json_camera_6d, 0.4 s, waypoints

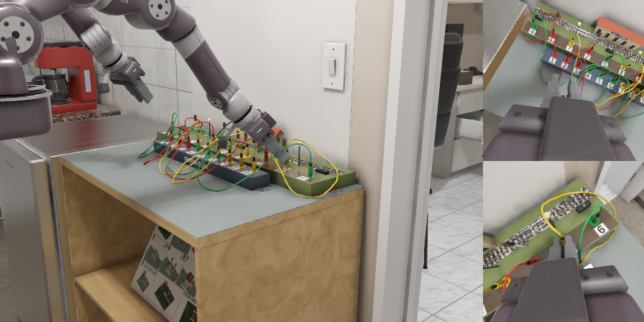R 104 -14 1297, 67 67 33, 21 26 -94, 10. L -278 -184 1449, 41 57 71, 79 16 -59, 21. Base. Camera 408, -1 -96 -27
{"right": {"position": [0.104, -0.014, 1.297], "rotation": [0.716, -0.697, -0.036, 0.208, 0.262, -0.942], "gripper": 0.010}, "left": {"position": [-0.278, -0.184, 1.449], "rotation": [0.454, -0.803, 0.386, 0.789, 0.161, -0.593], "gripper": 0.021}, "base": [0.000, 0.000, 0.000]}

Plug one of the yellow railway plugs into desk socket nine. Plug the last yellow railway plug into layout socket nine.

{"right": {"position": [0.105, -0.009, 1.298], "rotation": [0.716, -0.697, -0.037, 0.208, 0.263, -0.942], "gripper": 0.000}, "left": {"position": [-0.278, -0.184, 1.449], "rotation": [0.454, -0.803, 0.386, 0.789, 0.160, -0.593], "gripper": 0.021}, "base": [0.000, 0.000, 0.000]}
